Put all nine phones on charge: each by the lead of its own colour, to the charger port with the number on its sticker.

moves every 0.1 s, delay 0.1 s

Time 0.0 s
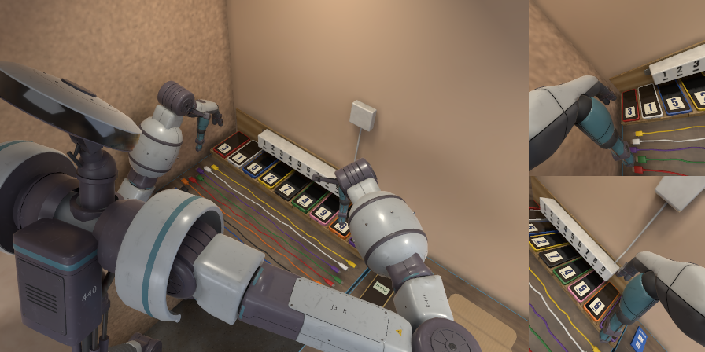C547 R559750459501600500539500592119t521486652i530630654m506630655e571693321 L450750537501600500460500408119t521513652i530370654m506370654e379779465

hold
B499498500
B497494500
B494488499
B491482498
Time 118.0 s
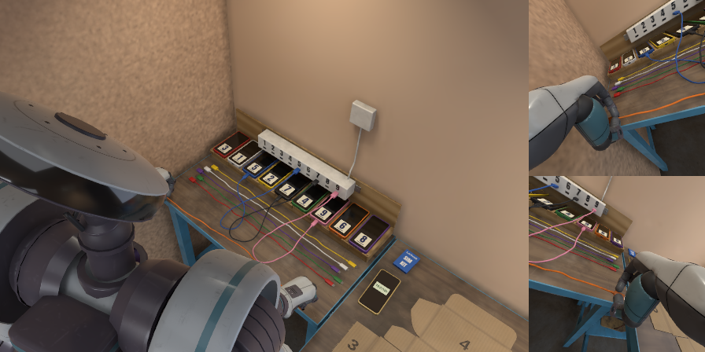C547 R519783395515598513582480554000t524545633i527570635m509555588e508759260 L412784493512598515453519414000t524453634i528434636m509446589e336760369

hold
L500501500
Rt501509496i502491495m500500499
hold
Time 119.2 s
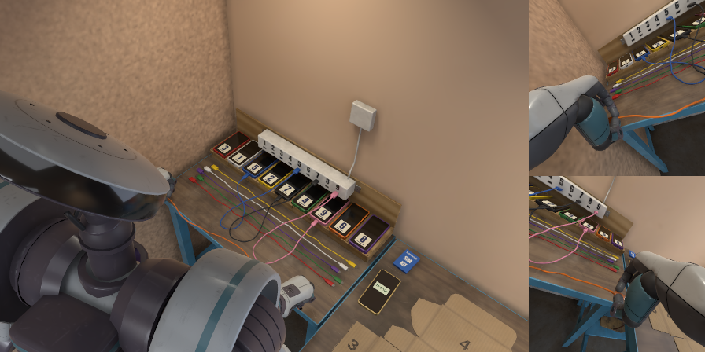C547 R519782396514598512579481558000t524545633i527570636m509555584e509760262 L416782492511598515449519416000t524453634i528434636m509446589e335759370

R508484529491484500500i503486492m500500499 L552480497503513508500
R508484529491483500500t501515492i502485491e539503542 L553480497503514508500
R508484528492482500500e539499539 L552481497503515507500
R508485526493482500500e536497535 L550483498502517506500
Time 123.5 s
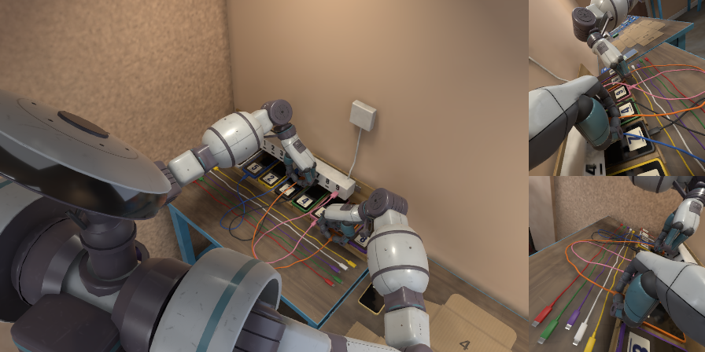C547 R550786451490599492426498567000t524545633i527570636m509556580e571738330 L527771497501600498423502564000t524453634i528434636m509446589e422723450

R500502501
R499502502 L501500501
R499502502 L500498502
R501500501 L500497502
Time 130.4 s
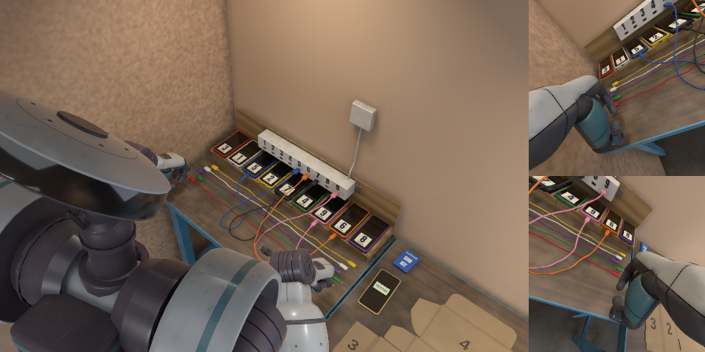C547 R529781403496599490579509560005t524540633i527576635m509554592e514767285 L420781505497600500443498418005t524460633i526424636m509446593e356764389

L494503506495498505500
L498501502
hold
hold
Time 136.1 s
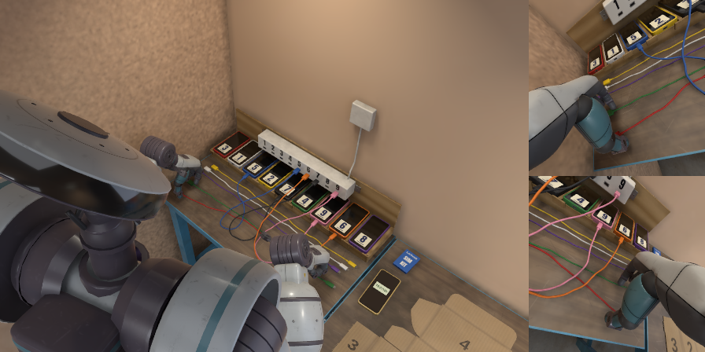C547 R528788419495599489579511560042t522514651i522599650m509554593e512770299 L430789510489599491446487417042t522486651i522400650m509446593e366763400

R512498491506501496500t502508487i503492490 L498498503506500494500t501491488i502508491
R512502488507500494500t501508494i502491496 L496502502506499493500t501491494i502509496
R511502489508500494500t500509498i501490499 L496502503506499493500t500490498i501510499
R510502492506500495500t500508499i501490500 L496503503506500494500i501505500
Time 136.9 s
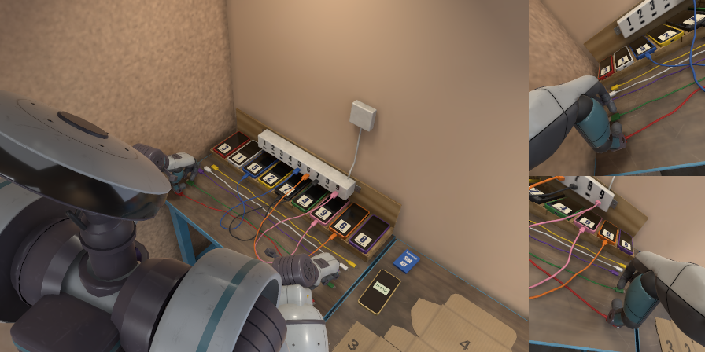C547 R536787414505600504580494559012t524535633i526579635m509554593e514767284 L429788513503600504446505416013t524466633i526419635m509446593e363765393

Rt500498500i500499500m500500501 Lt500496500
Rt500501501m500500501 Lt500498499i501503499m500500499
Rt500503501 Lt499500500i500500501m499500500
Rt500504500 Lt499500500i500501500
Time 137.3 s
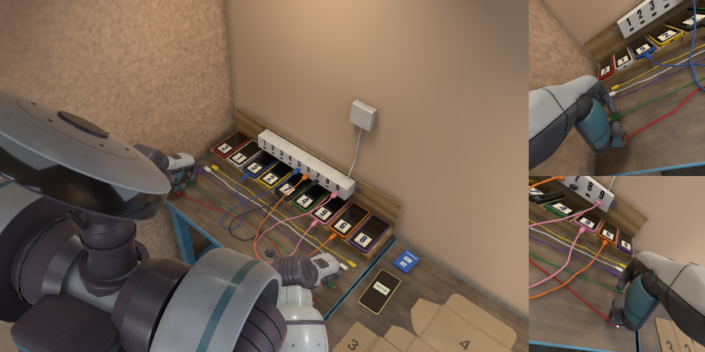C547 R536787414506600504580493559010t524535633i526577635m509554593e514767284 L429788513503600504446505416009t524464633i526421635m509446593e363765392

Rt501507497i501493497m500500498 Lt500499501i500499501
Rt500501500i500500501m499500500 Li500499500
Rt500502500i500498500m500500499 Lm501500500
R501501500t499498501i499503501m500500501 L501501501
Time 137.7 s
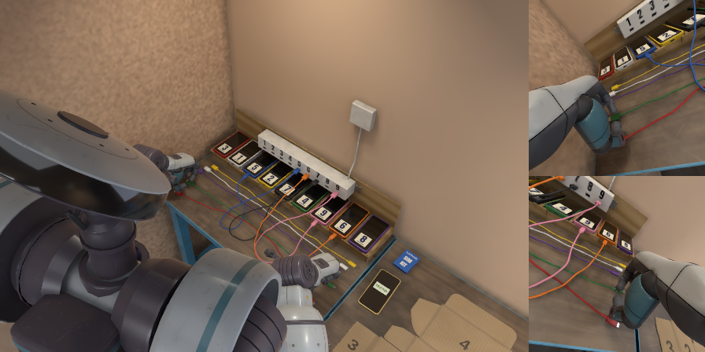C547 R536787414506600504580493559003t525541632i527574634m508554592e514767284 L429788513503600504446505416009t524463633i526421636m508446593e363765392

R506504503500497500500t500499501e512496498 L505507505500499500500
R512507505500493500500 L509513509500498500500
R517510507500491500500 L510515510e515503503
R518511507500490500500 L509515508500499500500e512503502
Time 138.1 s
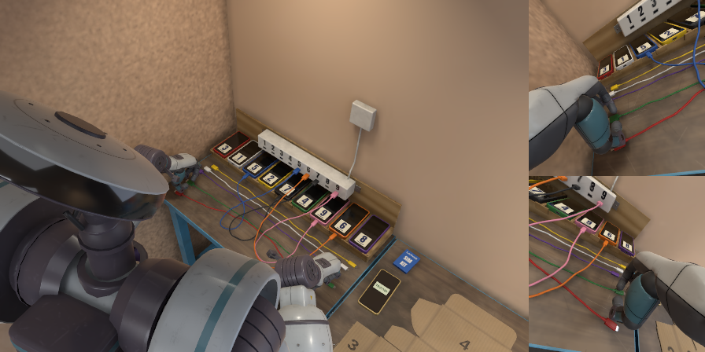C547 R539788415506600504577493563006t524539633i526576635m509554593e518765283 L431790515503600504448505415009t524463633i526421636m509446593e365765393

R514510506501492501500 L505512505
R510509504501494501500 L501508502
R504509502 L499506500
R501508500
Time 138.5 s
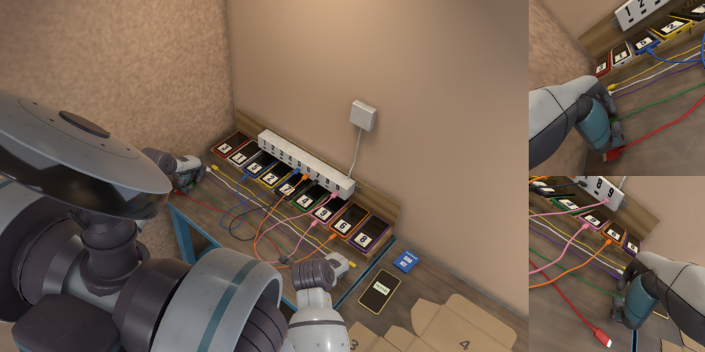C547 R545793418505600504569494572006t524539633i526576635m508554593e526763282 L433796517503600504448505415009t524463633i526421636m509446593e368766394

R500506500
hold
hold
hold
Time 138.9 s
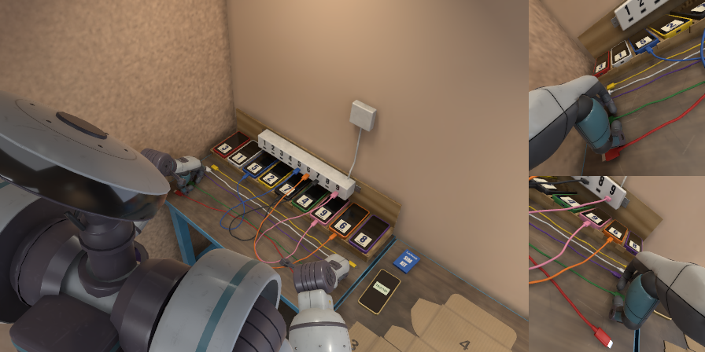C547 R545795418504600504569494572005t524540633i526576635m508554593e526762281 L433796517503600504448505415008t524462633i526421635m509446593e368766394

Ri500501501
hold
R501502501500500499500 Li499500500
Lt499501501
Rt499500501
hold
Lt499502501
hold
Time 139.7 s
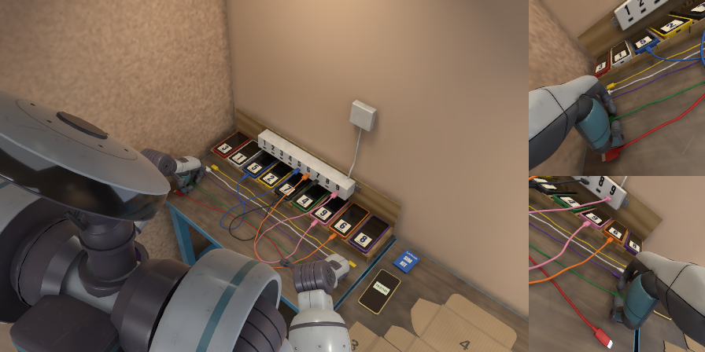C547 R545795418505600505569493572006t524539633i527577635m508554593e526762281 L433796517503600504448505415008t524462633i526421635m509446593e368766394

R500503500
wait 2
Rt500501501i500499500 Lt500500501i500502500
Rt500504500i500495500 Lt500496500i501505500
hold
Rt500504500i500495500 Lt500496500i501505500
Ri500496500 Li500505500
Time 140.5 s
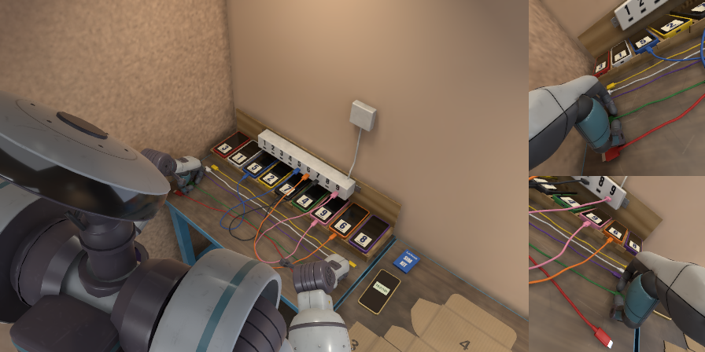C547 R545795418505600505569493572001t524542633i527573635m508554593e526762281 L433796517503600504448505415004t524460633i527425635m509446593e368766394

Rt500499501i500496501 Lt500498500i500505500
Rt501501499i501498499m500500499 Lt500497500i500505500
Rt501503499i501497499m500500498 Lt500497500i501504500
Rm500500497 Lt500496500i501504500
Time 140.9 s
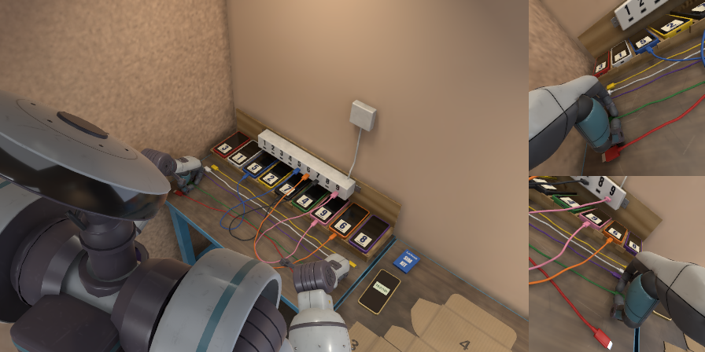C547 R545795418505600505569493572000t524543633i527570635m509554593e526762281 L433796517503600504448505415000t524457633i527431635m509446593e368766394

Ri500497499 Lt500496501
Lt500496501
Lt500497499i500503499m500500499
Li500504498m500500497
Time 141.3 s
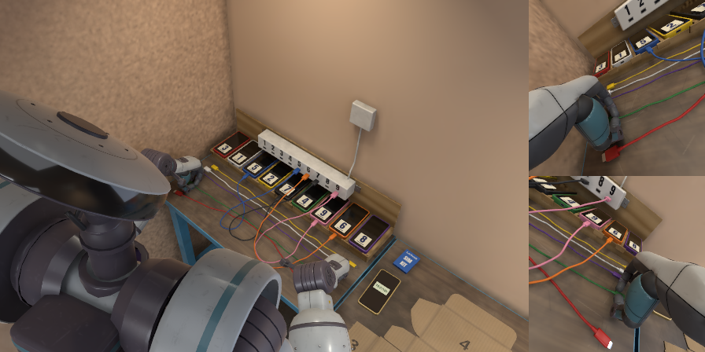C547 R545795418505600505569493572000t524544633i527571635m509554590e526762281 L433796517503600504448505415000t524453634i528434635m509446593e368766394

Lt500497498
Lm500500497
hold
hold
hold
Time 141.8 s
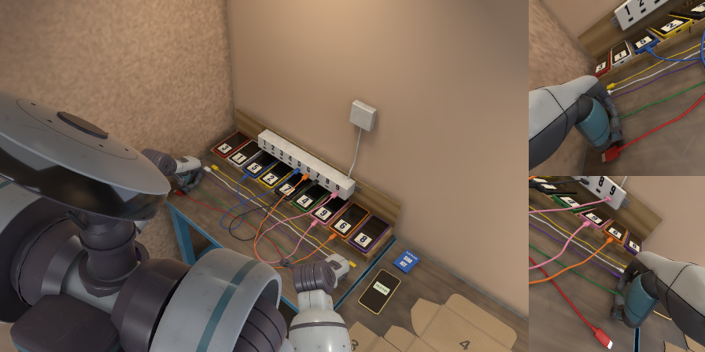C547 R545795418505600505569493572000t524544633i527571635m509554590e526762281 L433796517504600504448505415000t524453633i528434635m509446589e368766394

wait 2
R499502500 L499501500
R499498500 L500497500
R497493498 L499493498
R489488490501503499500 L492488490501499499500
R479487480502505498500t501504498i501496498m500500498 L484486480502499497500
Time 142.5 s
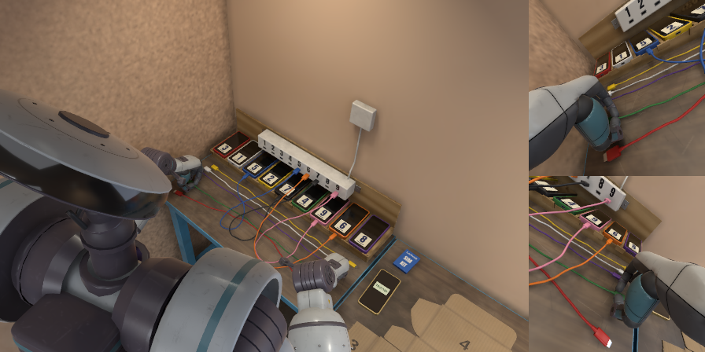C547 R544793417505600505569493572000t524544633i527570635m509554590e526763281 L433794516504600504448505415000t524453633i528434635m509446589e368766394

R469488469504507497500e469499471 L476486470503499496500
R464487464504509496500t500505498i501495498e462498466 L470486465504499496500
R462488462504510496500e456496465 L468487462504499496500
R464489464504510496500t500506497i501494497m500500499e455494466 L470488464504499496500
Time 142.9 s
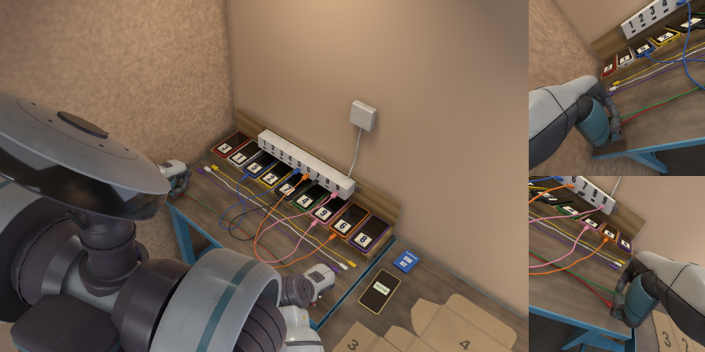C547 R531787404510599510576486563000t525544633i527570635m509554588e514762270 L422788504509599510451513414000t524453633i528434635m509446589e359767381

R469491470503508497500e462492471 L475491470503499497500
R476494477502506498500t500508497i501492497m500500499e471493479 L481494478502499498500
R488497488 L490496489
R496501496500501499500t501509496i502491495m500500499
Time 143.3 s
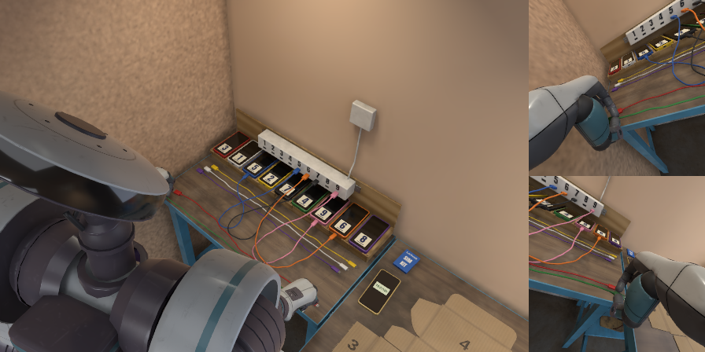C547 R519783393514598514582480554000t524544633i527570636m509554587e498759258 L412783493513598515453519414000t524453633i528434635m509446589e350766364

hold
hold
Rt501511495i501490494m500500499
L499500499
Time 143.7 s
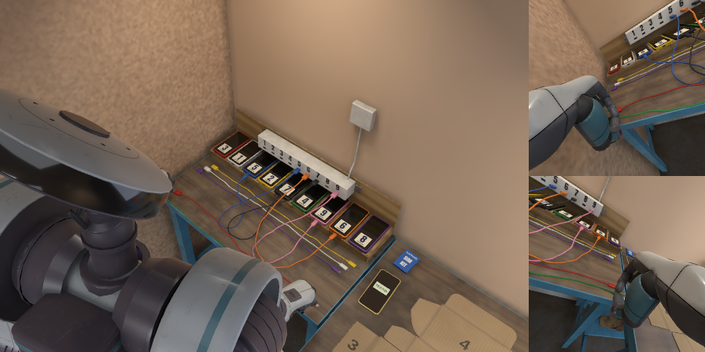C547 R520783393515598514582479554000t525544633i528570636m509554586e497759256 L413784493513598514453519414000t524453633i528434635m509446589e349766363

hold
Rt501512494i502489493m500500499
R500500502499499501500 L502500500500501500500
R498495514498496501500t502513493i503488492m500500498 L512496499501505500500
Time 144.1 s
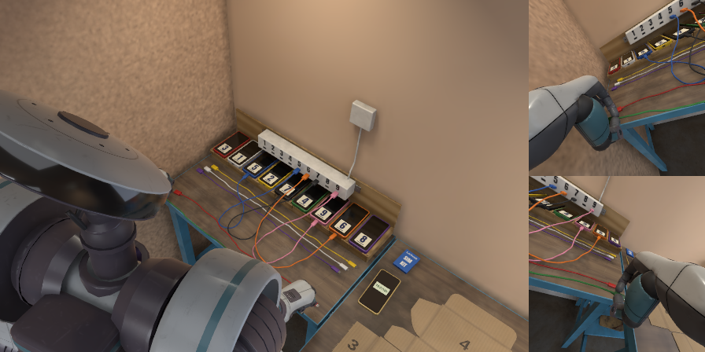C547 R519783393515598514582480554000t524544633i527570636m509554585e497759256 L412784492513598514452519414000t524453633i528434635m509446589e349766363

R496489527497492502500 L523492497503510500500
R494484541496487503500t502514493i503487492 L533488497504514500500e498498514
R493482549496484503500 L540486496505516500500
R493480552496483503500t501515492i501486492 L544483496505517501500
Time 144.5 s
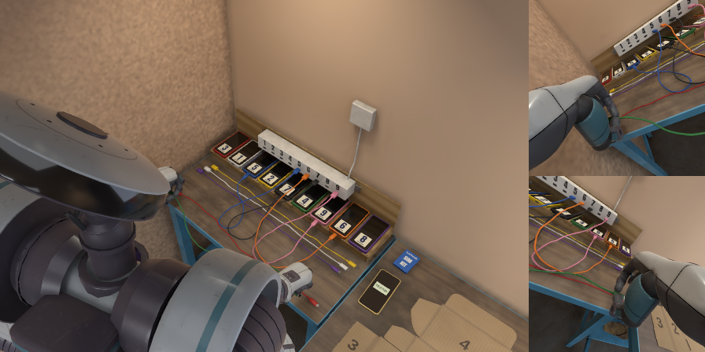C547 R517778405511599511574484566000t525544633i530570636m509554584e502764269 L423779491515597517440522423000t524453633i528434635m509446589e348765367

R493480551495483503500e528512565 L543484495505518501500
R494482546496482503500t502516491i498485491m500501499e530506558 L542484496505519500500
R496486540497481503500e529501547 L541485497505519500500
R497491534498481503500t505517490i496485490m500500499e528497535 L540487499504518501500
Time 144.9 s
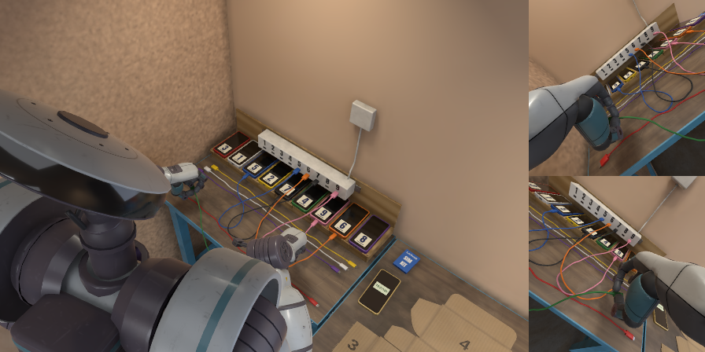C547 R514771425506600506555492583000t522545633i531569636m509555583e513769295 L442772490518596520422526444000t524453633i528434635m509446589e347763378

R498492530499481502500 L538488501503518501500
R498495526499481501500 L535490503502519502500
R499498523499481501500t504519489i500483488m500500499 L533493505501519502500
R499498522500481502500 L531494508501519503500e515489541
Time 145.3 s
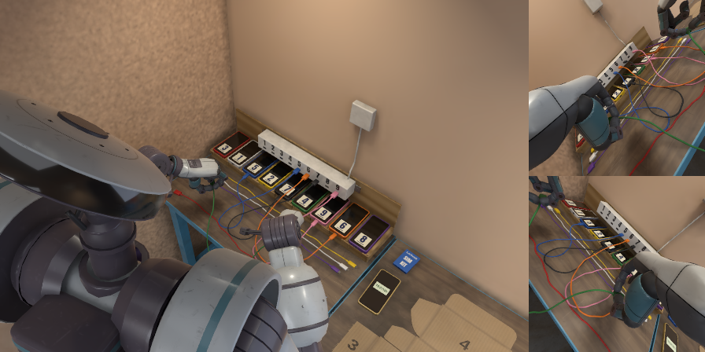C547 R513768437504600503530495595000t524544633i531569636m509555582e525767309 L458768490520596520409525468000t524453633i528434635m509446589e349760394

R500498521500481502500t505520489i501482487m500501498 L530495508500519503500
R501499520501481501500 L530495508500518503500
R500500519501480501500t505521488i503481487 L529496509500518504500
R500500518500480501500 L529497509500518504500
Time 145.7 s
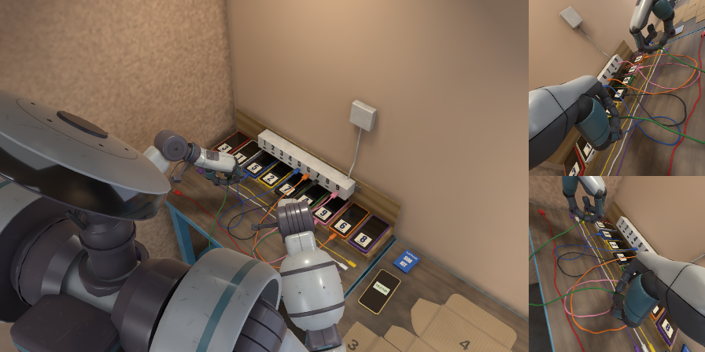C547 R513768446503600504503496600000t526544634i527569636m509556580e536763317 L471766493520597516402521494000t524453633i528434635m509446589e356755411

R501500518500481502500t503522487 L529496509500518504500
R501501518500481502500i505480486m500500499 L529497509500518504500
R500501517500481501500t503523486 L529496509501518504500
R500500517501481501500 L529496508501518504500
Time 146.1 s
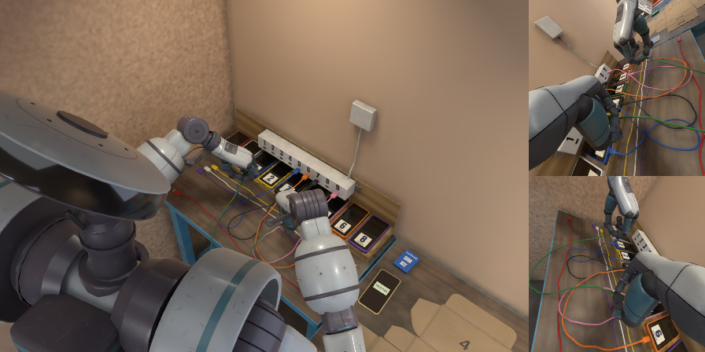C547 R513768454502600503475498597000t526544634i527569636m509556580e545758325 L483764497517598512403514521000t524453633i528434635m509446589e368748427

R500501517500481501500 L529496508500518504500
R500501518500481501500 L529496509500518504500
R501502519500481502500i505479485m500500499 L530497510500518505500
R501505519499481502500 L531501512499517506500
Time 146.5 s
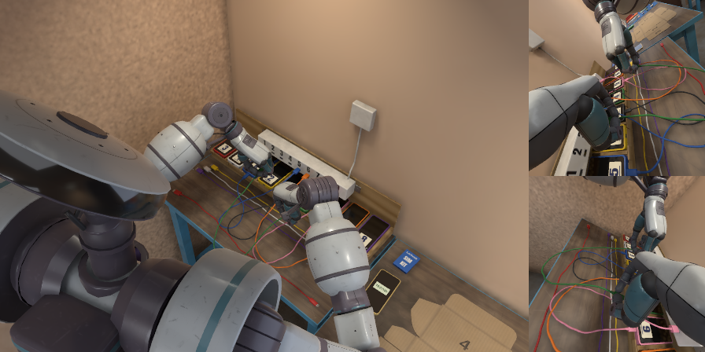C547 R513768461501600503449498586000t526544634i527569636m509556579e552752334 L495763500514599509412508547000t524453633i528434635m509446589e383740440

R502509520499481502500 L532504514498516506500
R506517522498483504500 L529512517495511507500
R509526522496487505500 L525518519493505508500
R512532519495493506500 L518517516495501506500
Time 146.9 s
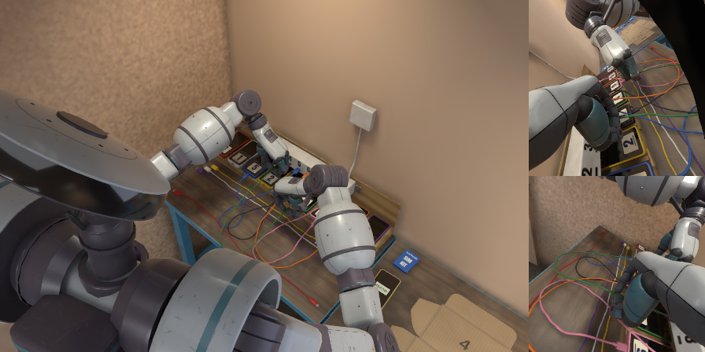C547 R515774470497600499428498570000t526544634i527569636m509556578e555747346 L508767506505600501422504563000t524453633i528434635m509446589e404728451

R512533515495498506500 L511510511498500503500
R510525511496500504500 L504504505
R508513509t502525485i505477484
hold
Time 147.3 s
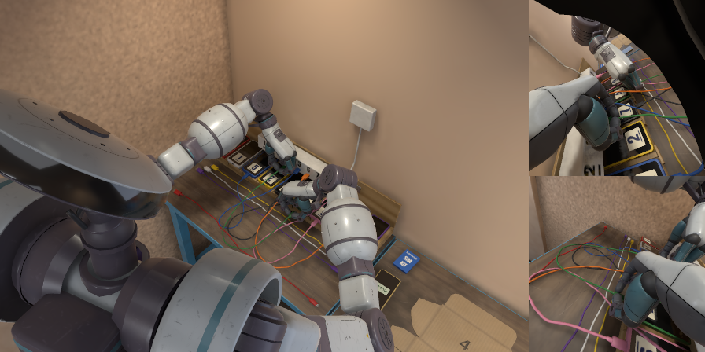C547 R520786476490599492426498567000t526544634i527569636m509556578e552746354 L512771510501600497423503563000t524453633i528434635m509446589e416720454

R502502501
hold
hold
hold
